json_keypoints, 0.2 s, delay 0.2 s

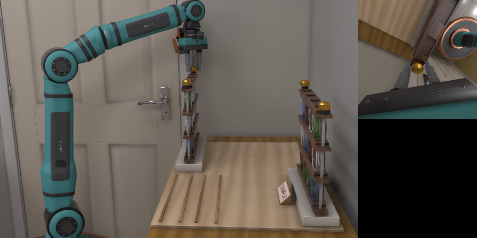R 487 362 321, 0 0 -100, -62 -78 0, 38. Camera 1047 -1423 560, -32 92 -23, 95 33 -3
{"arm": {"points": [486.5, 362.6, 441.1, 504.9, 385.0, 321.1, 468.9, 339.9, 321.1]}}

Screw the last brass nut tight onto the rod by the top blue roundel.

{"arm": {"points": [487.0, 363.1, 441.3, 485.6, 391.8, 321.3, 488.8, 334.3, 321.4]}}
